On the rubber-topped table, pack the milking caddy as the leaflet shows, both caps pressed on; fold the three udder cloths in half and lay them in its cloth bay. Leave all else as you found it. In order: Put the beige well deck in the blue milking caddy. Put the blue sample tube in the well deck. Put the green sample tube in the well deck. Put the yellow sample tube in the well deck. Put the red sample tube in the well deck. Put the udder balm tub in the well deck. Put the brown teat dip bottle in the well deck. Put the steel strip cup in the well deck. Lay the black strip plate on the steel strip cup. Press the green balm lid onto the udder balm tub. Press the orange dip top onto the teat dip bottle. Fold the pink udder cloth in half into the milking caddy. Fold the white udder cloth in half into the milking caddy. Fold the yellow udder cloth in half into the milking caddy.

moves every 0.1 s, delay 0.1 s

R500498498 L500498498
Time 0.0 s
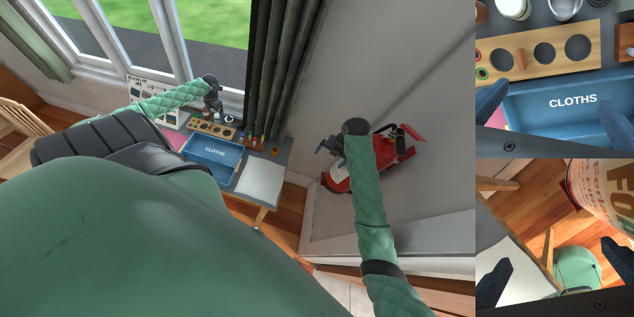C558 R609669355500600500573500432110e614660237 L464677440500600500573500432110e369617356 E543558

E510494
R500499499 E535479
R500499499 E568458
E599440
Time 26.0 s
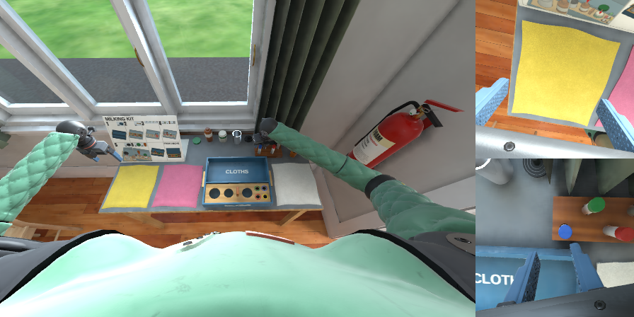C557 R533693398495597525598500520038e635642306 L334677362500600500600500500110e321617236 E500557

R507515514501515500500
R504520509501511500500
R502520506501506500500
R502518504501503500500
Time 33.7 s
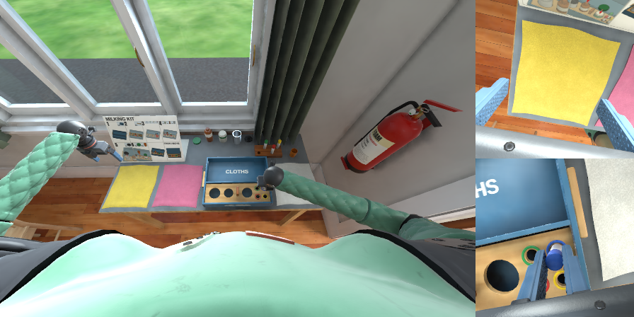C557 R537704340500597526600500501019e651647271 L334677362500600500600500500110e322617237 E500557

hold
hold
hold
hold
R501499499501500500511
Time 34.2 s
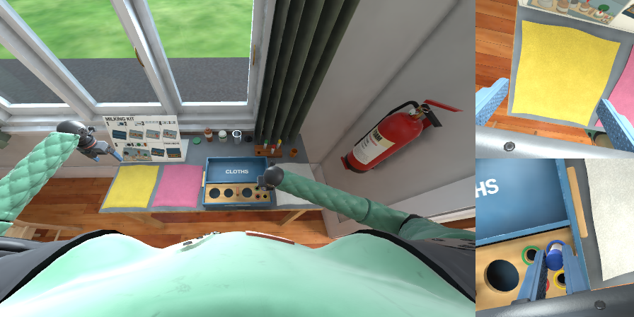C557 R537704340500597525600500501019e651647271 L334677362500600500600500500110e322617236 E500557

hold
hold
hold
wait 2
R501491499
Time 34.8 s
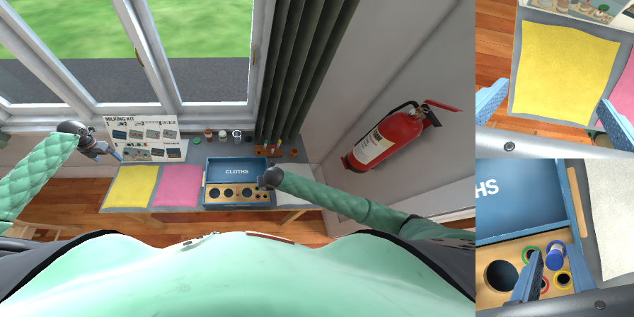C557 R537704340500597526600500501030e651647270 L334677362500600500600500500110e321617236 E500557

R501482500
R502475507
R503474516
R505483530
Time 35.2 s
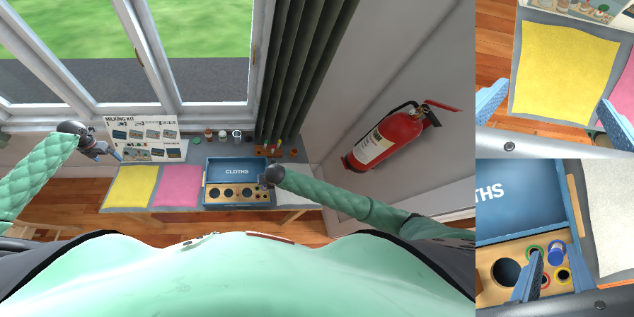C557 R538695343500597526600500501030e651645274 L334677362500600500600500500110e321617237 E500557

R506493542500500501503
R506498547e492497526
R506498547e490497528
R507498548e489498526
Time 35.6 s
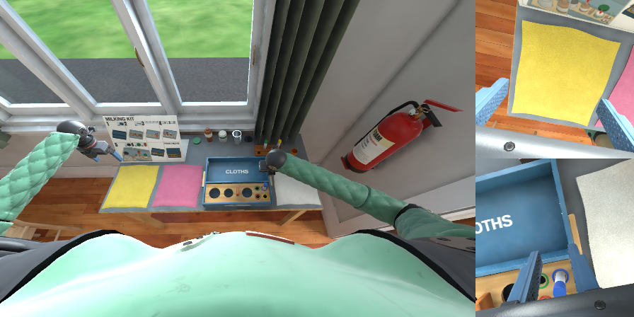C557 R540694360499597526600500501033e649643283 L334677362500600500600500500110e321617236 E500557

R508498547e487498525
R507498546e486498525
R506498548500501500503e485498527
R507498547
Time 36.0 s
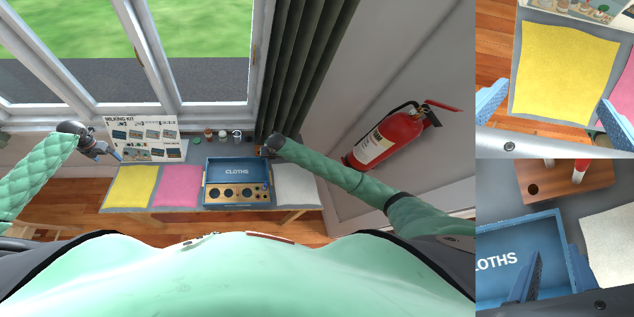C557 R542694381499597525600500501033e644642293 L334677362500600500600500500110e321617236 E500557

R507498548
R507498547
R506499546
R505507538
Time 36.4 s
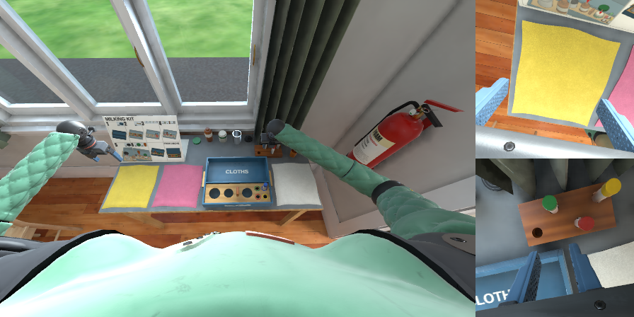C557 R545694402500597525600500500036e638641303 L334677362500600500600500500110e321617236 E500557

R504514527
R503518516
R502519508
R500517503e492504504
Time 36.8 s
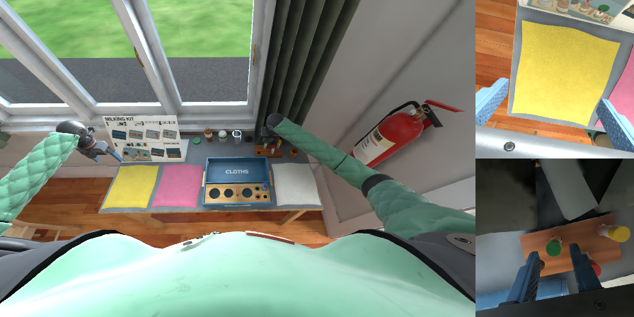C558 R547700413500597525600500500036e633643306 L334677362500600500600500500110e322617235 E500557

R500513501
R501506501
hold
hold
